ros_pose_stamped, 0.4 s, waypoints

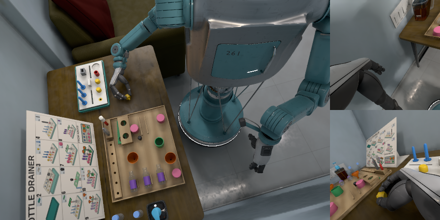R 109 -482 780, 71 55 -44, 61 -79 0, 15, tips 15 31 124, 24 59 125, 6 64 125. L 421 37 881, -28 0 -96, -96 0 28, 96, tips 15 12 123, 21 -106 124, 4 -106 125. Base. Camera 592 -231 1717, -39 -6 -92, 1 100 -7
right_pose: {position: {x: 0.1087, y: -0.4822, z: 0.7802}, orientation: {x: -0.805, y: -0.273, z: -0.499, w: 0.171}}
right_gripper: {position: 0.0151}
right_thumb: {thumb_x: 0.0153, thumb_y: 0.0313, thumb_z: 0.1239}
right_index: {index_x: 0.0241, index_y: 0.0587, index_z: 0.1254}
right_middle: {middle_x: 0.0063, middle_y: 0.0641, middle_z: 0.1250}
left_pose: {position: {x: 0.4207, y: 0.0368, z: 0.8815}, orientation: {x: 0.700, y: -0.700, z: -0.101, w: 0.101}}
left_gripper: {position: 0.0960}
left_thumb: {thumb_x: 0.0152, thumb_y: 0.0120, thumb_z: 0.1231}
left_index: {index_x: 0.0212, index_y: -0.1056, index_z: 0.1242}
left_middle: {middle_x: 0.0041, middle_y: -0.1062, middle_z: 0.1253}
base: {forward: 0.0000, left: 0.0000, turn_left: 0.000}

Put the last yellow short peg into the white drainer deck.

right_pose: {position: {x: 0.1123, y: -0.5110, z: 0.8191}, orientation: {x: -0.854, y: -0.375, z: -0.347, w: 0.101}}
right_gripper: {position: 0.0006}
right_thumb: {thumb_x: 0.0163, thumb_y: 0.0446, thumb_z: 0.1196}
right_index: {index_x: 0.0227, index_y: 0.0521, index_z: 0.1233}
right_middle: {middle_x: 0.0057, middle_y: 0.0578, middle_z: 0.1221}
left_pose: {position: {x: 0.4208, y: 0.0369, z: 0.8812}, orientation: {x: 0.700, y: -0.700, z: -0.101, w: 0.101}}
base: {forward: -0.0001, left: 0.0002, turn_left: 0.000}
